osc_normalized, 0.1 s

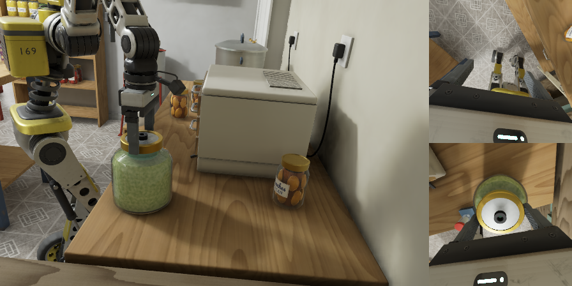R 60 -618 158, 0 0 -100, -68 -73 0, 95. L 306 152 262, 0 0 -100, 0 -100 0, 110. Base. Camera -223 -1238 459, 57 72 -41, 80 -59 8

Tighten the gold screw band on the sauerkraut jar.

[0.001, -0.001, 0.006, -0.002, -0.001, 0.007, -0.53, 0.000, 0.000, 0.000, 0.000, 0.000, 0.000, -1.00, 0.000, 0.000, 0.000]
